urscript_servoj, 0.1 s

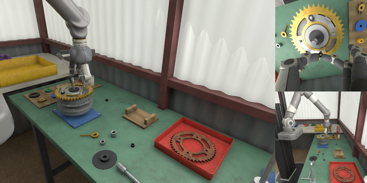R joints -52 23 -34 118 5 50 -88, 487 178 897, 1 0 -100, 15 99 0, 6, tips 0 -17 158, 30 94 176, 0 12 160, -30 96 176. Torso joints 705. Base. Camera 140 -581 1243, 61 66 -44, 75 -66 5
servoj([-0.9103, 0.4096, -0.5935, 2.0628, 0.0952, 0.8797, -1.5354])
rq_move(245)
set_thumb([0.000, -0.017, 0.158])
set_index([0.030, 0.094, 0.176])
set_middle([0.000, 0.012, 0.160])
set_ring([-0.030, 0.096, 0.176])
set_torso([0.705])
set_base([0.000, 0.000, 0.0000])

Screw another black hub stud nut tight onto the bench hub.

servoj([-0.9069, 0.4142, -0.5902, 2.0631, 0.1011, 0.8747, -1.5364])
rq_move(255)
set_thumb([0.000, -0.008, 0.153])
set_index([0.030, 0.095, 0.176])
set_middle([0.000, -0.002, 0.152])
set_base([0.000, 0.000, 0.0002])
